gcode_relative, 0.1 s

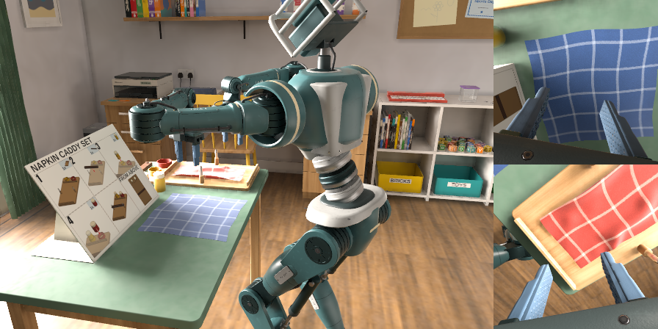R 422 -7 162, 1 0 -100, 99 16 1, 58. L 378 248 161, 0 0 -100, -99 -17 0, 61. Base. Camera -623 1031 611, 64 -68 -35, -73 -68 -1

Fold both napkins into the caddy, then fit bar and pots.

M100 (base) -5.0 9.4 3.2
